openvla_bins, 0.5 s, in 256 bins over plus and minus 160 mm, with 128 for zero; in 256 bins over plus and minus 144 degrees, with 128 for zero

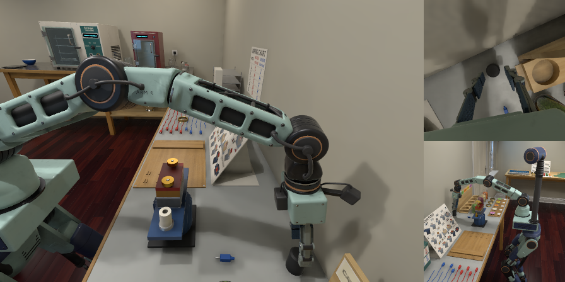R 208 243 457, 18 88 43, -11 46 -88, 56. Base. Camera 514, 3 -88 -47

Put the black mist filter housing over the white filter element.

129 133 133 128 128 128 103 128 128 128
